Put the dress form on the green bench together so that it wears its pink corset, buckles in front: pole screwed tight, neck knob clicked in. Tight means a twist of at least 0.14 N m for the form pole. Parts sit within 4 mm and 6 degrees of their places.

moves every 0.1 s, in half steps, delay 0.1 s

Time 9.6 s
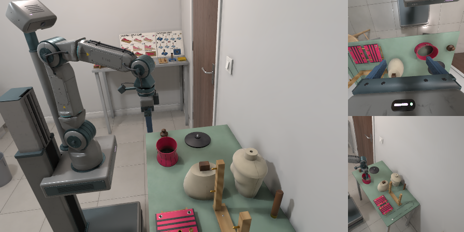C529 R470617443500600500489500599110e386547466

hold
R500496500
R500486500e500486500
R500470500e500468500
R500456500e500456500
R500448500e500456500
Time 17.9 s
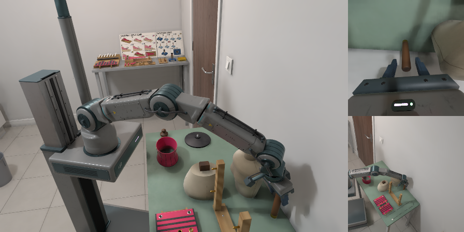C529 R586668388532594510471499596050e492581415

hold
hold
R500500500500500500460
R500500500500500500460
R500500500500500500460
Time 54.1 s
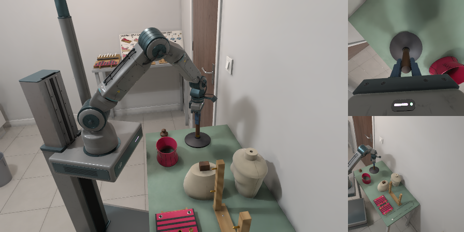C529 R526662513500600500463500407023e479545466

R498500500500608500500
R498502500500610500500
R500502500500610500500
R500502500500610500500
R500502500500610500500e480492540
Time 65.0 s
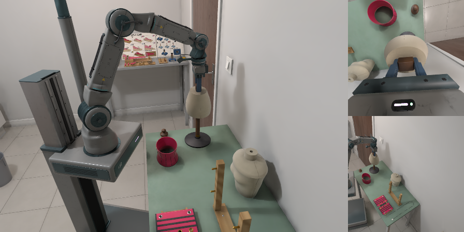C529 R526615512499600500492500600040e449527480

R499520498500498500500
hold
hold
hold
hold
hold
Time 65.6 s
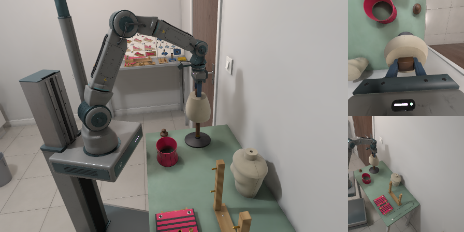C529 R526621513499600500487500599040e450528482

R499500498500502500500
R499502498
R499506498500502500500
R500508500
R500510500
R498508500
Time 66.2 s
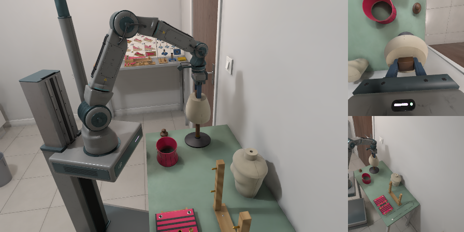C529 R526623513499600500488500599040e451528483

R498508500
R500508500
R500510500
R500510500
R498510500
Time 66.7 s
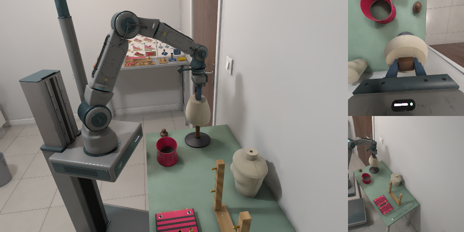C529 R526626513499600500488500599040e452529483

R499508498
R500508498
R500508500
R500510500
R498508500
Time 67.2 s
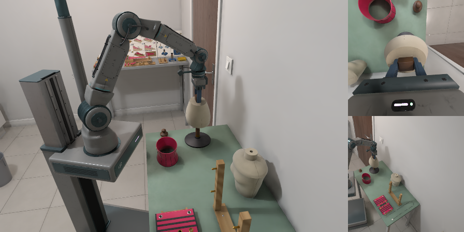C529 R526629513499600500488500599040e453529484

R498508500
R500508500
R500510500
R500510498
R499508498
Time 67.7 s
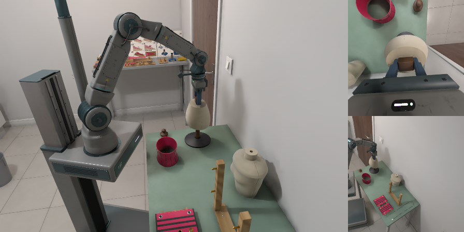C529 R526632513499600500488500599040e454530484

R498508500
R500508500
R500510500
R500508500
hold
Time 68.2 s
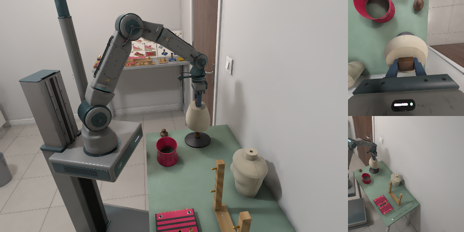C529 R526635513499600500488500599040e455531485

hold
R500502500500500500520
hold
R499502498
hold
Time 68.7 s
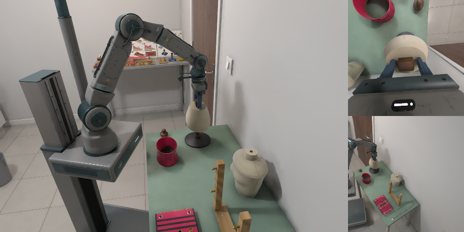C529 R526635513499600500488500599060e455531485

hold
hold
R500484500
R498464500
R492436490504500501500
R481426475506500499500
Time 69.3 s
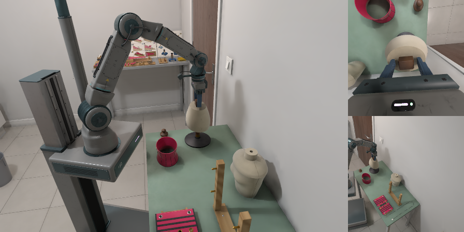C529 R525632513499600500488500599060e454530484

R463452448508502500500
R448496428508500502500
R443532420508500502500
R445550423508500502470
R444558425508500502500
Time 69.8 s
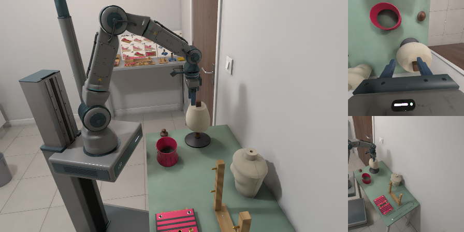C529 R515625499499600507488493599060e443522473

R444560425506502501500
R444560425506502501500
R446560425508500502500
R446560425508500500500
R446562425508500500500
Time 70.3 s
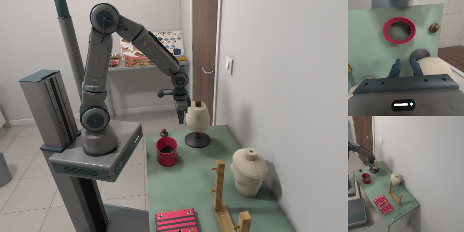C529 R501641480498599514489486598030e439520465

R448564428506500501500
R450568434506500501500
R457576448506502501500
R465578465506502501500
R481564485504500501500e561530478
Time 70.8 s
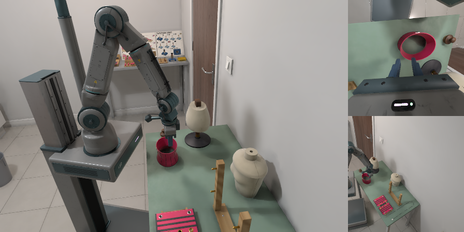C529 R487659462498598521490479597030e448523458

R494542499
R499520504
hold
hold
hold
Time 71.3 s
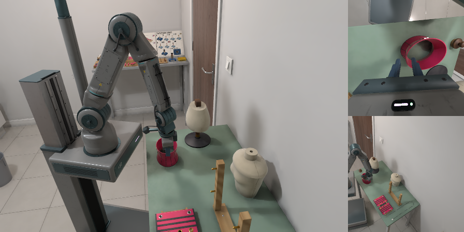C529 R485669461497597522490478597030e458528454

R501510504500498500500
R501524506
R500536508500498500500
R500538508
R501530506
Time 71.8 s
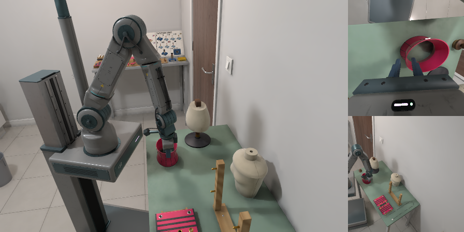C529 R485673462497597522489478597030e462531452

R501518502
hold
hold
hold
R500500502500500500470
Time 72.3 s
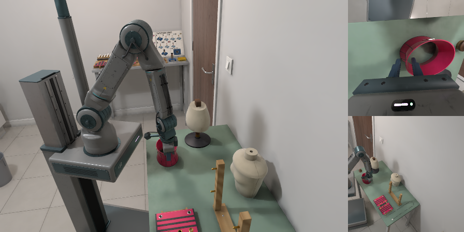C529 R485677463497597522489478597030e467534450

hold
hold
hold
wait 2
R498484500
R498464500
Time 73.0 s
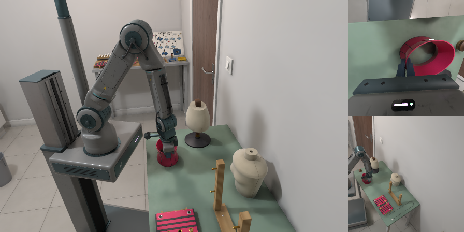C529 R485677463497598522489478597003e467534450

R500432500
R501408502500498500500
R505392505
R509390506
R514390510
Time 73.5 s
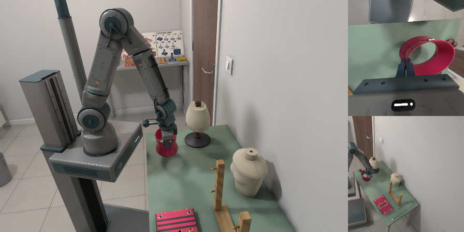C529 R485659463497598522488478597003e447523458

R517390514
R524392520
R533396525
R543402533
R550408541500500500500
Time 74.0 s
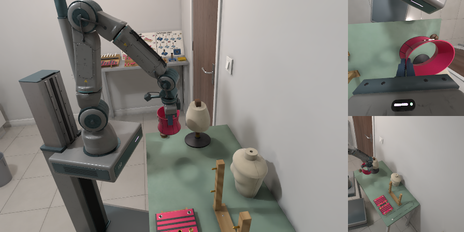C529 R491630468497598522488478597003e424517458

R558418549
R567430555
R576442562
R581452565
R582462567
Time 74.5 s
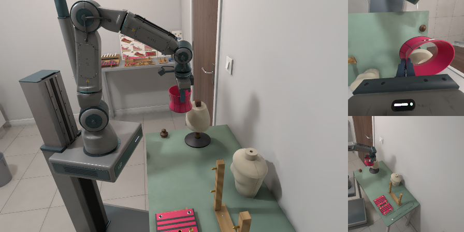C529 R507610480497598521488478597003e428517460

R583474565
R572504559
R559532547
R533542526e539516524
R512536509
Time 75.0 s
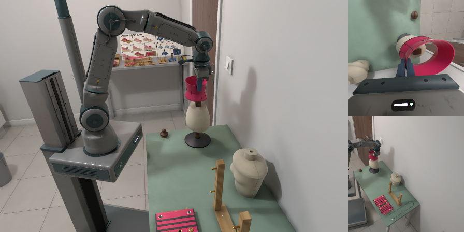C529 R527607496497598521488478597003e446523467

R500520500
R499508498
hold
hold
R498518500
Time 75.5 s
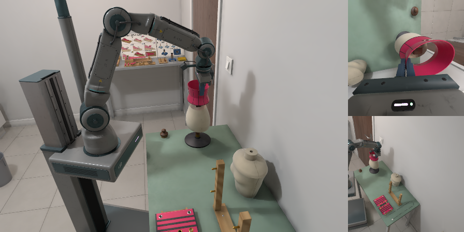C529 R528613497497598522488478597003e448524469

R498538500500498498500
R498556500
R500562498502500500500
R500556498502500500500
R500542500
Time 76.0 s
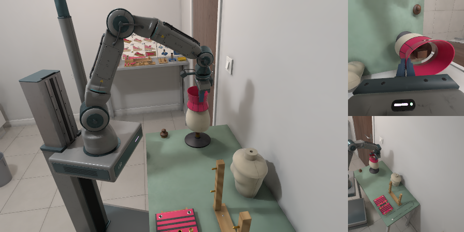C529 R528623497498597522487478597003e452526470

R498528501
R500516500
R500508500
hold
hold
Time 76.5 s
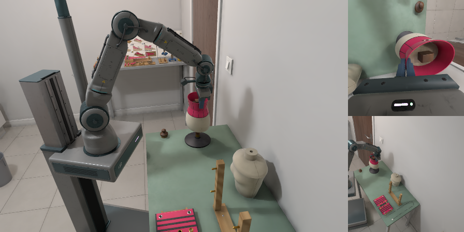C529 R528630497498597523487477596003e455527470

R500502500500500500515
hold
hold
hold
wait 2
R499484496
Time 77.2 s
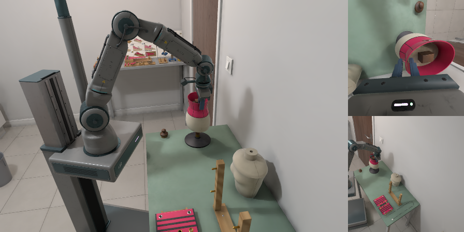C529 R528630497498597523487477596018e455527470

R500466490
R505442479498500500500
R513426464496500499500
R527430441494502501500
R540446421492502500500
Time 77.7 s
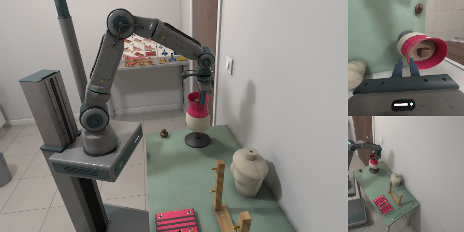C529 R529620493498598521487479597018e451525468

R548470411492500500500
R551486407492500500540
R554498404492502500540
R556504405494502499540
R556512406494500499523
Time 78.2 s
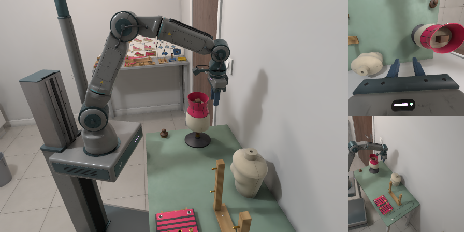C529 R541612470498599514488485598051e458528464

R556514406492500498500
R556520406492502498500
R555524408492502498500
R553530410492502500500
R552534412492502500500
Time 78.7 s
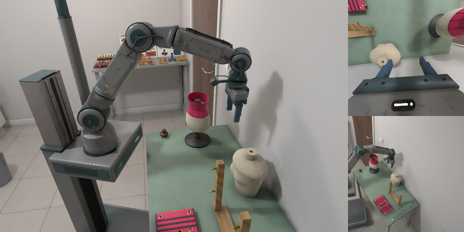C529 R556616446499600509489491599074e472537457

R549546417492502498500
R545558424492500498500
R535572443492500498500e543552486
R522578462494500499500
R510562484
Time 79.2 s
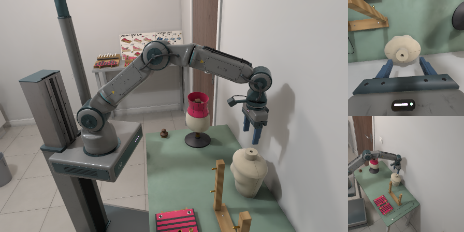C529 R568630425499600502489498599074e486552449

R501540494
R500520500
hold
hold
hold
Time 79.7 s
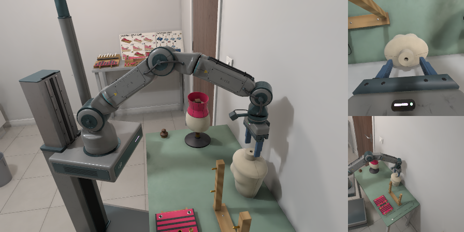C529 R569639423500600501489499599074e488556449

hold
R500520502
R500538502498500500500
R500542502
R500530500
R500516498
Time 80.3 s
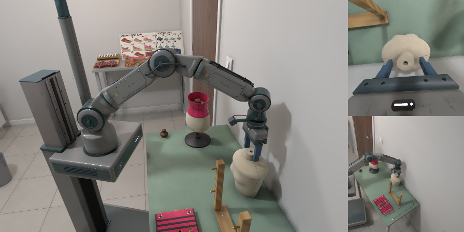C529 R569646424500600500489500599074e490557449

R500506498
R500500500
R498500500500500500460
R500500500500500500460
R500500500500500500460
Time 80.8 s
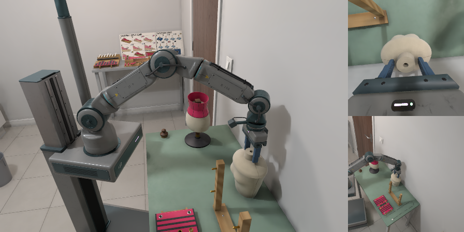C529 R569648423500600500489500599051e490558449

R500500500500500500490
R500500500500500500490
R500500500500500500490
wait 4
R500488502
R500474502
R499448504
R494428509
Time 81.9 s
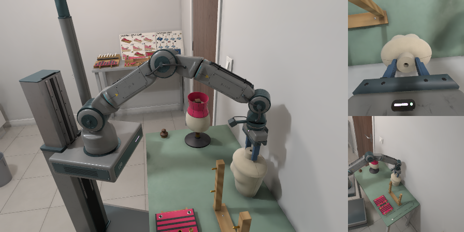C529 R569646424499600500489500599049e490557449

R489406522
R483396535
R477396546
R472404555
R468410562
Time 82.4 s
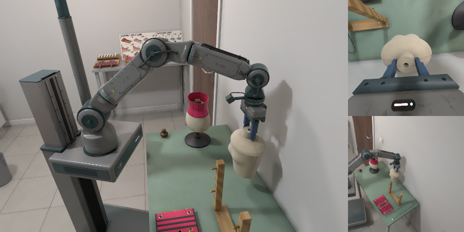C529 R566623430500600500489500599049e482547453

R467414568
R464418572
R464422574
R463426575
R462428579500498500500
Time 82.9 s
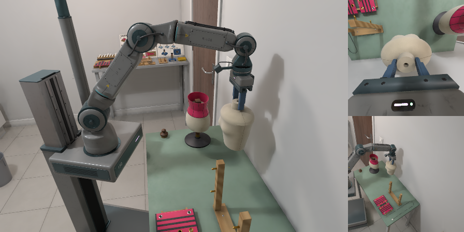C529 R557602448500600500489500599049e470536460

R460430581
R460432581
R460434581
R462434581
R459434583
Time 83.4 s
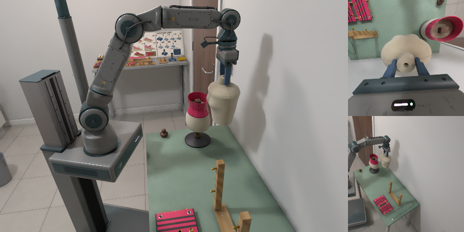C529 R547584469499600499489501599049e459529467

R459434583
R459436583
R458442587e476494529
R456450590
R453462592
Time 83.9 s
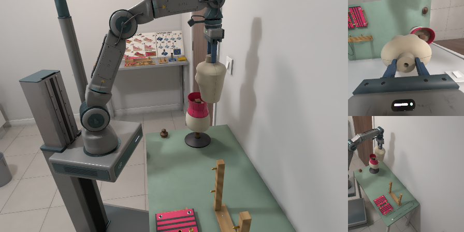C529 R537568491499600499489501599049e452526473

R456492588500498500500
R462524579
R475552554
R486562525
R495550503
